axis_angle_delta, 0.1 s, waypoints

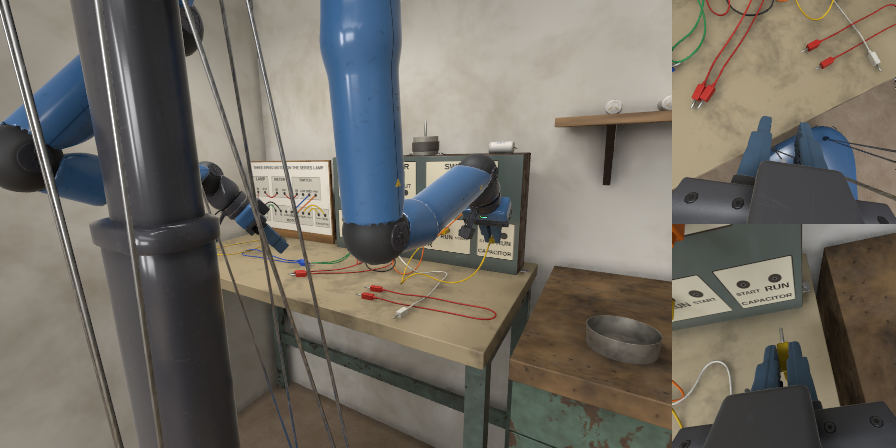R 552 -270 134, 67 0 -74, 0 -100 0, 12. L 235 133 141, 54 -38 -75, -58 -81 0, 27. Base. Camera -365 -493 373, 78 59 -22, 60 -80 -5

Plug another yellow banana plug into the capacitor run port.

right position: 4.4 0.0 -0.9; rotation: -0.06 0.06 1.00 2.3; gripper: 0.0
left position: 0.0 0.0 0.0
base: 0.0 0.0 0.0
